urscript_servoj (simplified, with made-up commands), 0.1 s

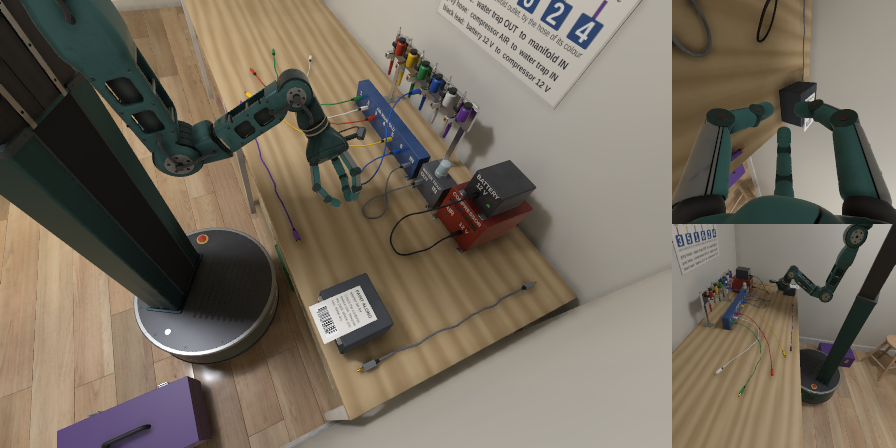R joints -24 2 118 -16 -92 99, 474 10 891, 48 -68 -55, -23 -71 67, 30, tips 0 -23 152, 20 12 152, -20 12 152. Torso joints 671. Base. Camera 441 -419 1432, 3 55 -84, 99 9 9
servoj([-0.4136, 0.0325, 2.0581, -0.2745, -1.6030, 1.7308])
rq_move(203)
set_thumb([0.000, -0.023, 0.152])
set_index([0.020, 0.012, 0.152])
set_middle([-0.020, 0.012, 0.152])
set_torso([0.671])
set_base([0.000, 0.000, 0.0000])

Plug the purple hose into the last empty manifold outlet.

servoj([-0.5247, -0.1007, 2.1168, -0.3948, -1.5212, 2.0983])
set_middle([-0.021, 0.012, 0.153])
set_base([0.000, 0.000, 0.0005])
